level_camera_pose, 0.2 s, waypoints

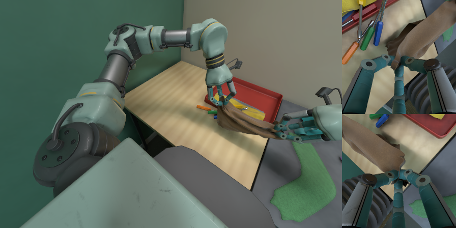R 367 331 202, -37 88 30, 68 48 -56, 0, tips 0 -9 146, 5 1 147, -9 4 148. L 209 330 336, 37 88 -31, 67 -48 -56, 3, tips 0 11 144, 9 -4 143, -7 -4 143. Base. Camera 481, 0 77 64, 100 0 0
R592583300463588530568548444000t500500500i500500500m500500500 L552582334537588469567452444003t500500500i500500500m500500500 B500500500

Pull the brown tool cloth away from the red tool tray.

R590588299464588530568547443025t500520488i473486477m530485476 L550588332536588470568453443004t500485491i480511486m519510487
